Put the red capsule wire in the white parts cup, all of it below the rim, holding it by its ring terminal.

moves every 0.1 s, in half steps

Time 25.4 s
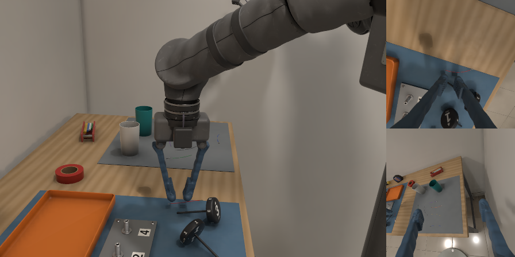C521 R523545541430567474491528596124e572427518 L499595399500600500599499511014e559492356

hold
hold
hold
hold
hold
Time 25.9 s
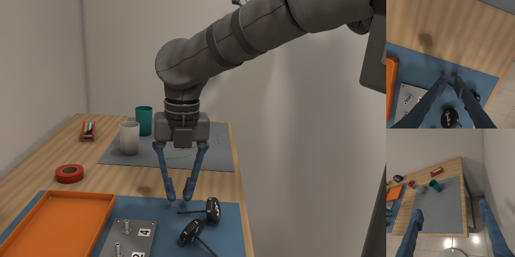C521 R523545541430567474491528596124e572427518 L499595399500600500599499511014e559492356

hold
hold
hold
hold
hold
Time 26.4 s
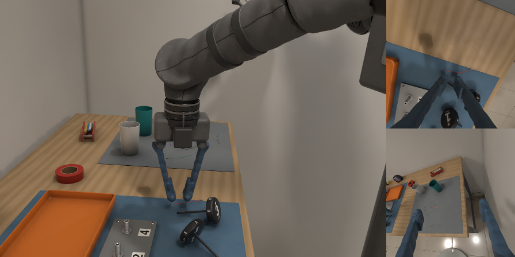C521 R523545541430567474491528596124e572427518 L499595399500600500599500511014e559492356

hold
L499508510
L500516521500498500500
L499522526
L499524522
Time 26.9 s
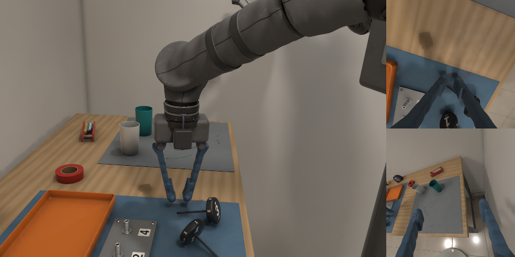C521 R523545541430567474491528596124e572427518 L498597401501600500599499512014e558494358

L500522512
L499518503
L501516497
L501514497
L501510497
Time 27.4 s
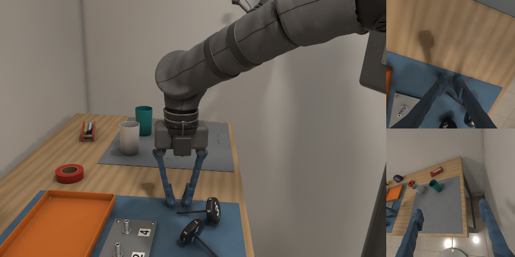C521 R523545541430567474491528596124e572427518 L498601403501600500599499512014e558496360

hold
hold
hold
hold
hold
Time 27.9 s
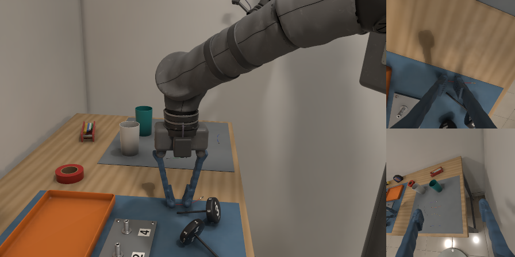C521 R523545541430567474491528596124e572427518 L498601402500600500599500512014e558497359

hold
hold
hold
hold
hold
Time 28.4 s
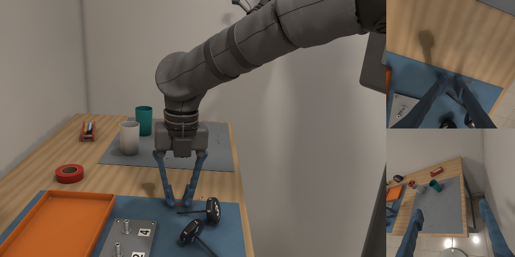C521 R523545541430567474491528596124e572427518 L498601402500600500599500512014e558497359

hold
hold
hold
hold
hold
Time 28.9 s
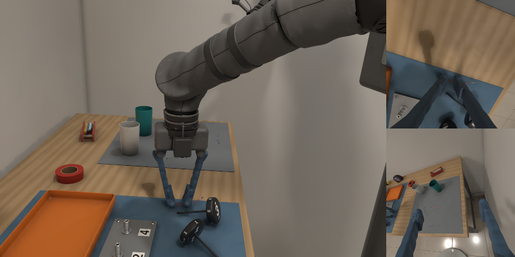C521 R523545541430567474491528596124e572427518 L498601402500600500599500512014e558497359

hold
hold
L509502499
L519502501500504500500
L533502502500512500500
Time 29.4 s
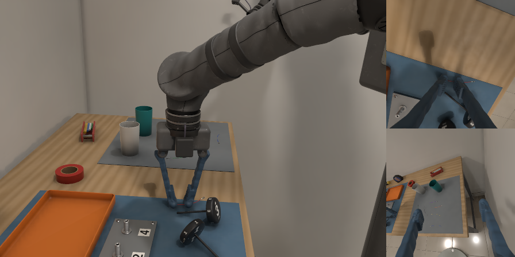C521 R523545541430567474491528596124e572427518 L500601402500600500599500511014e558496359

L546502504500520500500
L557502506500528500500
L564502507500532500500
L568502507499532498500
L570502506499528498500
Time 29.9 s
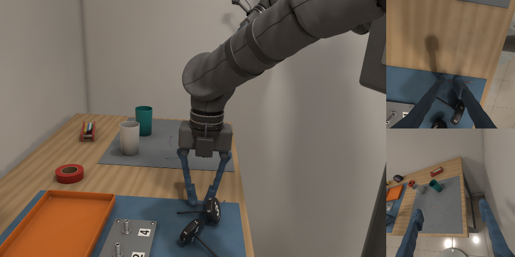C521 R523545541430567474491528596124e572427518 L511601404499600500600501491014e560491354

L569502504
L568502502
L563502498
L555502496
L544502496e507484489
